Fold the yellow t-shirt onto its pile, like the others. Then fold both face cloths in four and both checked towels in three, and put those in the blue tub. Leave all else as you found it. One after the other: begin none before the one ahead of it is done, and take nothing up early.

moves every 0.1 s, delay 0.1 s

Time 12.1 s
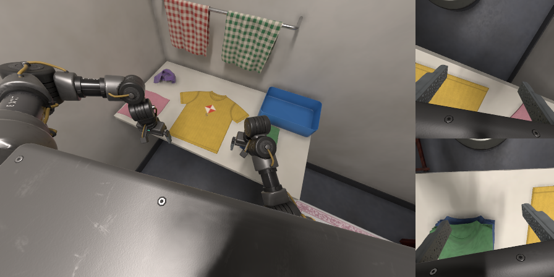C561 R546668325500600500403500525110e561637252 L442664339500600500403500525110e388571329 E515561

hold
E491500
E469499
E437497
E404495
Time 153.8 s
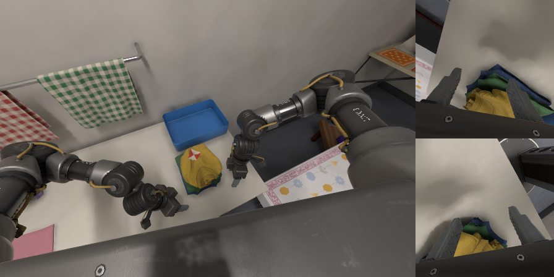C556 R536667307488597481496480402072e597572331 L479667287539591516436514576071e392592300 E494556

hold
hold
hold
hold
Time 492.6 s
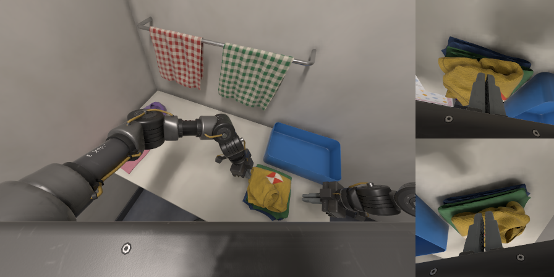C556 R601664287455587521460501408004e662557243 L548664310545587479540501592003e457590319 E500556

hold
R496498498500500500505 L500498496500500500507
R492496496499500499514 L501496491500500500516
R488494493 L502495486500500501500
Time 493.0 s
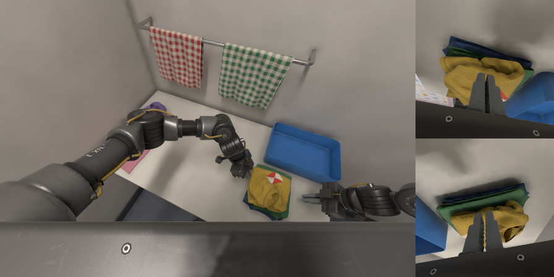C556 R599663286455587520460501408018e662557243 L548663308545587479540501592009e457590319 E500556

R484493491500500499512 L502494483500500501521
R481494490499500498500 L504494480501500501500
R479495490 L505496477501500501500
R478497490499500499500 L507498476501500502503
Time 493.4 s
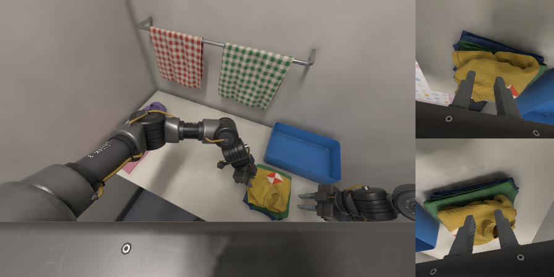C556 R591661282457588520460501408030e662558244 L550661300544588480540501592030e459591318 E500556

R478500490499500498500 L507500477501500502500
R480502491499500498500 L507502479501500502500
R481503492499500498503 L507502481500500502500
R485503495 L506502486
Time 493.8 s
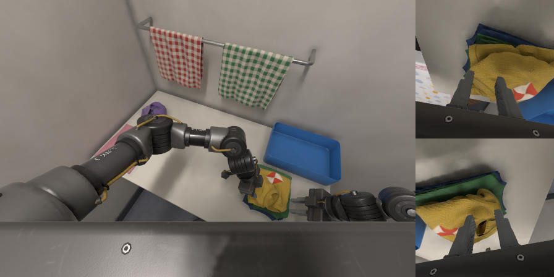C556 R583661278460590518460501408030e661563248 L553662291541589481540501592033e465593316 E500556

R489502497 L505503490500500501500
R494501498 L502502494
hold
hold
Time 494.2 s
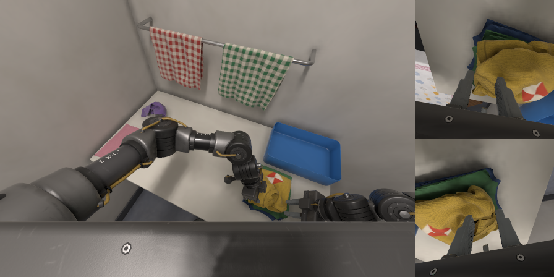C556 R580662277460590518460501408033e660566250 L554662288540590481540501592033e467593314 E500556

hold
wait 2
R498502502499500499500 L503501501501501501500
R496504505499500498497 L505504501
R495506508499500497500 L507506501502500503500
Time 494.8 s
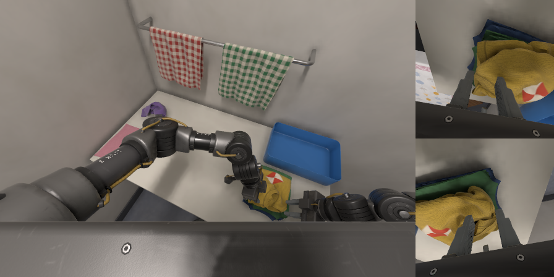C556 R579663278461590518460500408033e660567252 L555663288539590482541501591033e469593314 E500556

R494508509499500496500 L507509502502500504497
R494510507499500496500 L507511501502500503500
R495512504498500497500 L505513500502500502500
R496512502 L503513500
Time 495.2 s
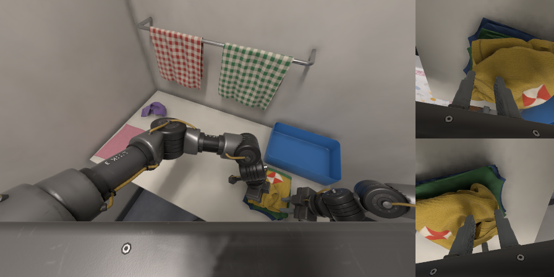C556 R577667281465592516460501408030e657573258 L558667288535592484541500591030e475593311 E500556

R497511501 L501513500500500501500
R499510500 L500511499
R500507500 L500508499
R500503499
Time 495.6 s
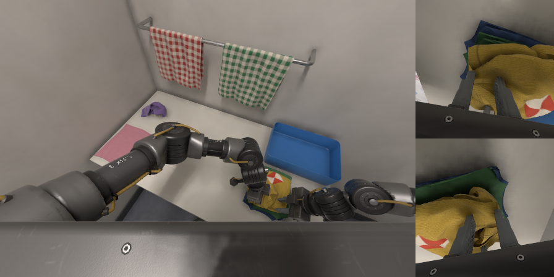C556 R576671281466593515460500408030e656576260 L559672288534593484541501591030e476595309 E500556

hold
R500500500
hold
R500500500500500500494 L500500500500500500495
hold
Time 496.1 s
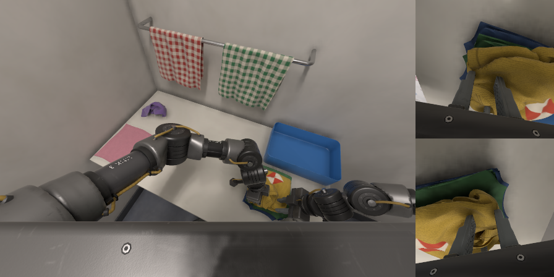C556 R576672281466593515460500408030e656576260 L559673288534593484541501591030e476595309 E500556

hold
L500500500500500500497
hold
hold
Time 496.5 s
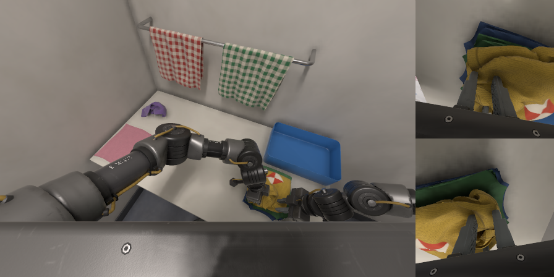C556 R576672281466593515460500408024e656576260 L559673289534593484541501591022e476595309 E500556

R500500500500500500494 L500500500500500500496
hold
hold
hold
R499500500500500500494 L499500499500500500494
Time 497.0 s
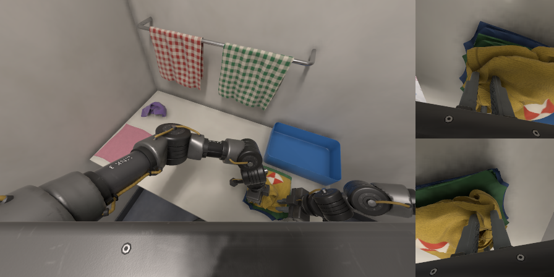C556 R576672281466593515460500408018e656576260 L559673289534593484541501591018e476595309 E500556

hold
L500500500
R500500500
L500500500
hold
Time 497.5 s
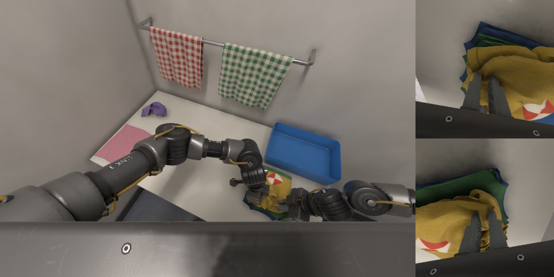C556 R576672281466593515460500408013e656576260 L559673288534593484541501591013e476595309 E500556

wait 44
R500500500500500500496 L500500500500500500496
hold
hold
R500500500500500500497 L500500500500500500497
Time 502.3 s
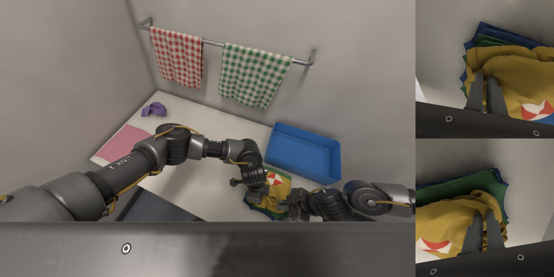C556 R576672281466593515460500408008e656576260 L559673288534593484541501591007e476595309 E500556

hold
R500500500500500500504 L499500500500500500506
hold
hold
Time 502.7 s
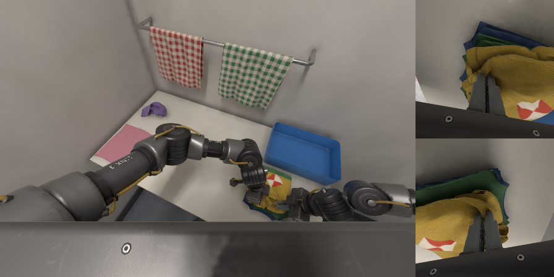C556 R576672281466593515460500408006e656576260 L559673289534593484541501591002e476595309 E500556

L500500499
hold
R499500500500500500495 L500500500500500500495
L500500500
